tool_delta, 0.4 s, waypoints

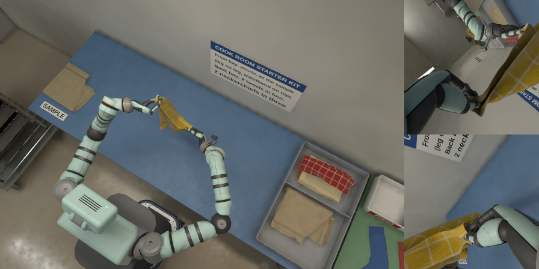R -93 1309 505, -84 -18 51, 17 81 57, 0, tips 13 42 103, 19 44 106, 3 37 104. L -204 1097 558, 75 9 65, -66 0 75, 0, tips 13 -37 104, 19 -40 105, 4 -34 103. Base. Camera 1707, -2 94 34, 100 2 0

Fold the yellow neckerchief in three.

R492504507t505528482i495474485m501490494 L500500500500500500500t505466479i495523485m501508495 B500500500
